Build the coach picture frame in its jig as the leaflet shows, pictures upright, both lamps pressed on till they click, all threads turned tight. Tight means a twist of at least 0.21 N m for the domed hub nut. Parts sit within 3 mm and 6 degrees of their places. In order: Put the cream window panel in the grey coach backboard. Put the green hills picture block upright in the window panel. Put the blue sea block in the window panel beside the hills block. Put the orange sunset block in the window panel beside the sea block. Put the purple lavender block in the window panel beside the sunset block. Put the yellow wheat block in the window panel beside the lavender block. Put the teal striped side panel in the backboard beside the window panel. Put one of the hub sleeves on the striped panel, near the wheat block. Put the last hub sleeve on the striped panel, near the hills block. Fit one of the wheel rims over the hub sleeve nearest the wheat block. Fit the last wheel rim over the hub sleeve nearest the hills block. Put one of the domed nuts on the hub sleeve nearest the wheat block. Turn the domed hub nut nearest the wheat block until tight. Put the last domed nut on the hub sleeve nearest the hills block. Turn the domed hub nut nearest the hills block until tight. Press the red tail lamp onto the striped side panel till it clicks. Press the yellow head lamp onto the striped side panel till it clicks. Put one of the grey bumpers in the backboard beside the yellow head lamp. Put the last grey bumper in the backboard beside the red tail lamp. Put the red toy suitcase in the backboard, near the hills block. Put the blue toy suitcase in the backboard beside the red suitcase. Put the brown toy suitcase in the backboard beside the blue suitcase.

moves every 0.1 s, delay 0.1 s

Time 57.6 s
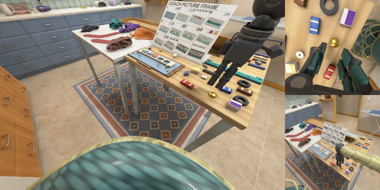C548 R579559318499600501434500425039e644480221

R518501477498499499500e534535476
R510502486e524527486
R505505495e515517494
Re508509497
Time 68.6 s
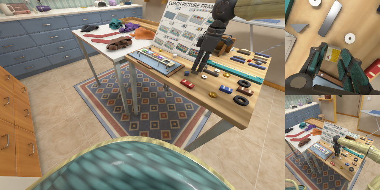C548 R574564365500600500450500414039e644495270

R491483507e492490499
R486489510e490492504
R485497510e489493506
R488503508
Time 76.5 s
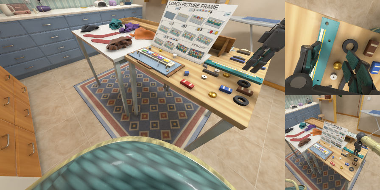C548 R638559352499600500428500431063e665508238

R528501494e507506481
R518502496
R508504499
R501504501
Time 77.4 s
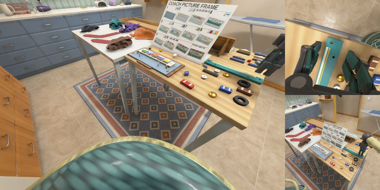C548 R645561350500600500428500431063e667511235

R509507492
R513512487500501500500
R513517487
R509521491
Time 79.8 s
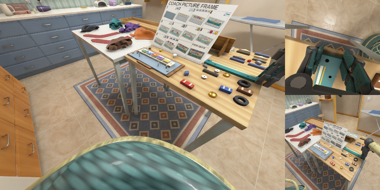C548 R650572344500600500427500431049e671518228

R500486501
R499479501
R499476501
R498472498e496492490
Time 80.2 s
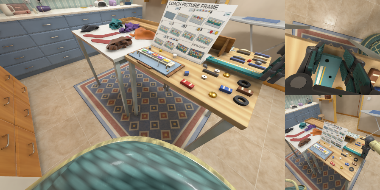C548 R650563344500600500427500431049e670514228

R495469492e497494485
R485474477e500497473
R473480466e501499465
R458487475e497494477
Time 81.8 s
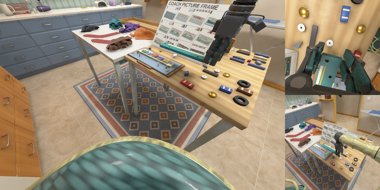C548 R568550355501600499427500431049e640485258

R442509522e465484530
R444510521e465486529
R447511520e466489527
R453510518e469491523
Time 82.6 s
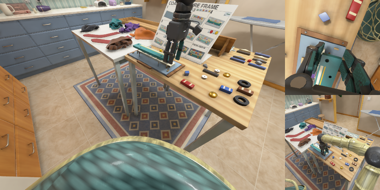C548 R535557366501600500427500431049e615479282

R497508502
hold
hold
hold
R501503502
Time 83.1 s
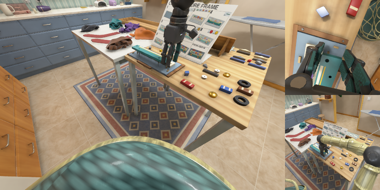C548 R535559366500600500427500431049e615480283

R502505501
R501506501
R500506501
R500506501
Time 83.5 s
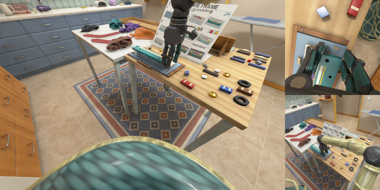C548 R535561366500600500427500431049e615480283

R500506501
R500505501
R500505501
R500504501
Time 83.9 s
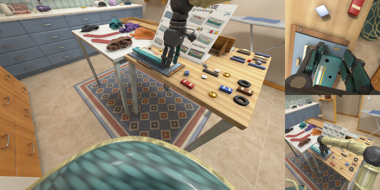C548 R535563366500600500427500431049e615480284

hold
hold
hold
R500502501500501501500
R500503500
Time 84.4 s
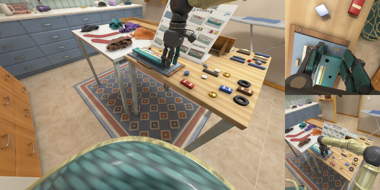C548 R535563366500600500427500432049e615481284

R500504500
R500505501
R500506501
R500507501e502498496
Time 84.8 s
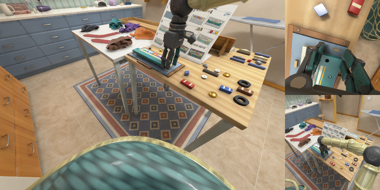C548 R535565366500600500427500432049e616481284

R500507501e502498496
R501507501e501497495
Re500496494
hold
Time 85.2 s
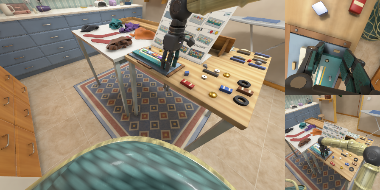C548 R535567366500600500427500432049e616482285

R500501501
hold
R500501501500500500510
R500501501500500500506
hold
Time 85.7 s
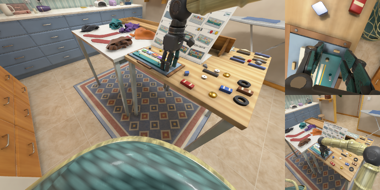C548 R535567366500600500427500432056e616482285

hold
R500501501
R500495501
R502487501
R509483499500499500500
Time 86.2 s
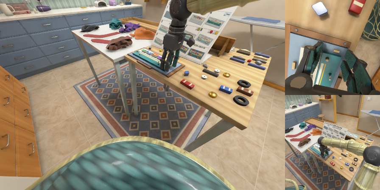C548 R535564366500600500427500432056e616481284

R518484497500499500479
R533490495500498500500e523500475
R545496492500497500500e533505470
R553500490500497500500e536508467
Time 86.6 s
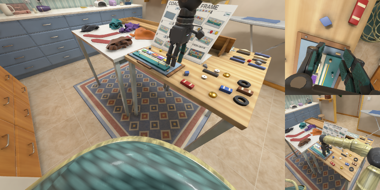C548 R545559364500600500429500430034e626482276

R553501490499497500500e535509465
R548502491499497500500e529508468
R541502493500497499500e524506472
R531501495500498499500
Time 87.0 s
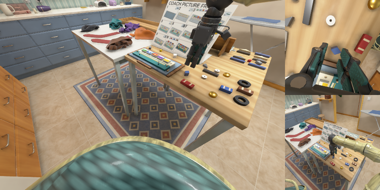C548 R567559360499600500432499427035e639488265

R522501497
R512503499
R503505500
R499504501500499500500
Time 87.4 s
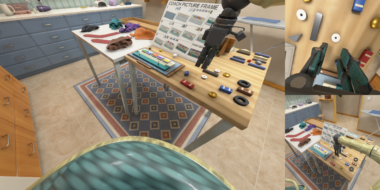C548 R575559358500600500433500426035e642489262

hold
hold
R500502501
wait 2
R505504497
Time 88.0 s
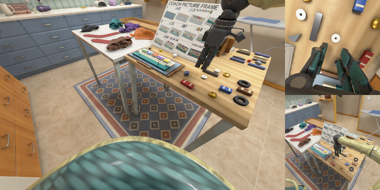C548 R575560358500600500433500426035e642490262

R510507492
R515513488
R516518487e515507480
R511523491e512508486
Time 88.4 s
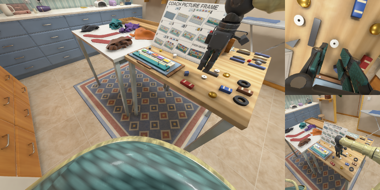C548 R580564353500600500433500426034e648492257

R505525497e506505494
R501521500e502502497
R500514501499500499465e502500496
R500508501
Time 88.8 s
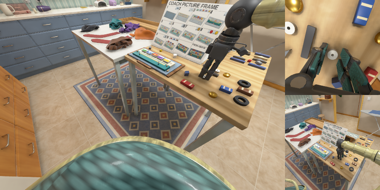C548 R582572352500600500433500426034e649495258

R500504501500500500500
R500502501
hold
hold
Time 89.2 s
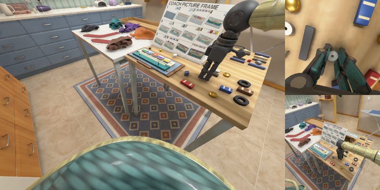C548 R582573352500600500433500426021e649495258

R500494501
R500485501
R500475501
R497471503
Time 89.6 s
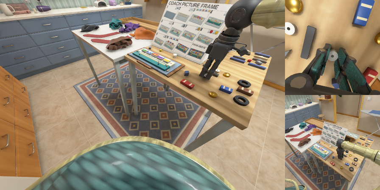C548 R582568352500600500433500426021e648493256

R482474509e486485501
R464481515e477482515
R450491521e468480525
R444498524e463481530
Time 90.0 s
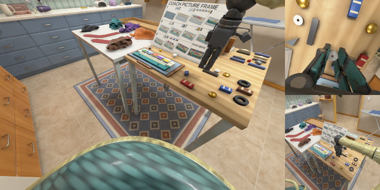C548 R571557356500600500433500426021e639487264

R442502525e462484532
R442502525e461486531
R443502524e460488529
R445503523e460490527
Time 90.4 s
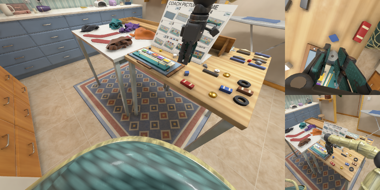C548 R543557367501600499433500426021e621482281

R451503520e463491522
R459504517e469493517
R470507513e478495512
R481510510e485497507
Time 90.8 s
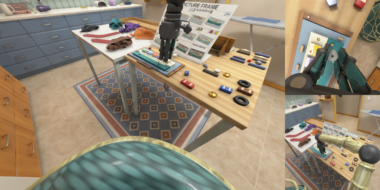C548 R525558374501600499433500426021e607481292

R491509506
R498507502
hold
hold
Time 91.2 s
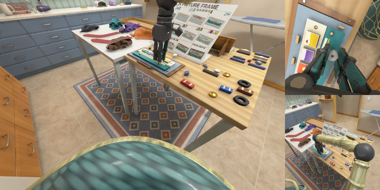C548 R523561375500600500433500426021e605482293

R500502501
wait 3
R500502502
hold
R500503502
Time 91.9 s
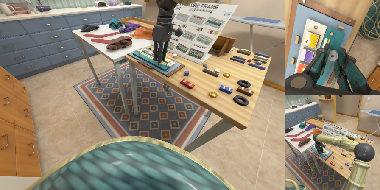C548 R523561375500600500433500426021e605482294

R500504501
R500505501
R500505501
R500504501
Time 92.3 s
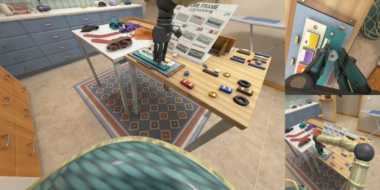C548 R523562375500600500433500426021e605482294

hold
hold
hold
R500504500
R499506500
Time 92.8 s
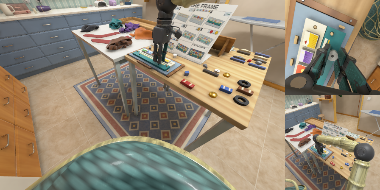C548 R523563375500600500433500426021e605482294

R499507500
R500506501
R500505501
R501503502
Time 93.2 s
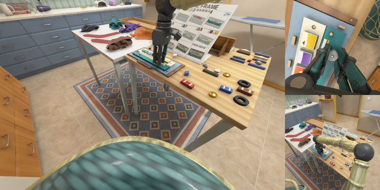C548 R522565375500600500433500426021e605483294

R501502503
R501502503
R501503502
R500504501
